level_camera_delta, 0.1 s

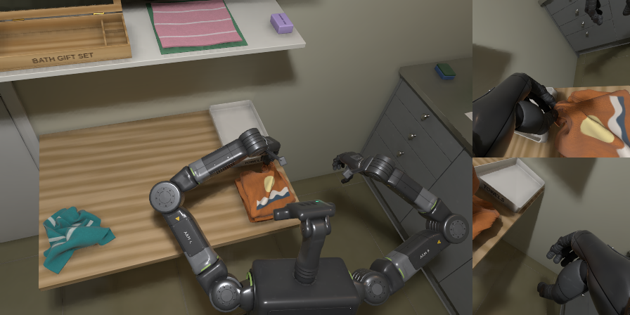R 485 1072 831, -3 100 9, -31 -9 95, 43, tips 15 18 124, 21 76 125, 4 76 125, -12 76 122, -27 79 110. L 210 1034 837, 3 100 4, -61 5 -79, 0, tips 15 -45 122, 20 -58 125, 4 -55 124, -13 -52 122, -28 -54 109. Base. Camera 1244, 7 77 63, 100 -9 0

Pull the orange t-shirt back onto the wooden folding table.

R492502502500499500501t500500500i500500500m500500500r500499500l500500500 L496501496500497500500t503479489i500516494m501504497r500500500l500500500 B500500500
